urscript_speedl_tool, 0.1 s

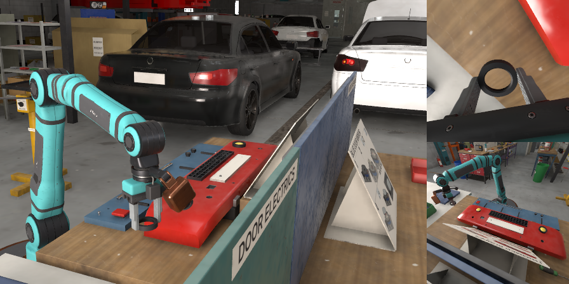R -165 525 1043, 0 100 0, 75 0 66, 58. Camera 619, 1 28 96, 100 -2 0

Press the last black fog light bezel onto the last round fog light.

speedl(in_tool([0.095, 0.201, -0.025, 0.02, 0.00, -0.72]), a=5)
rq_move(144)
